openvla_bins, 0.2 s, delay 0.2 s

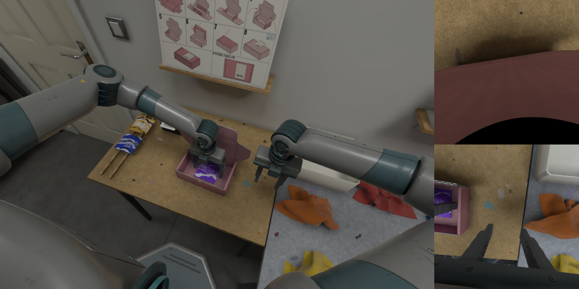R 177 132 703, -1 58 82, 92 33 -22, 60. L -38 111 867, -1 58 81, 92 33 -22, 110. Base. Camera 791, 1 -58 -82

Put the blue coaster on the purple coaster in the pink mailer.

128 128 128 128 128 128 120 108 107 111 128 128 128 226 128 128 128
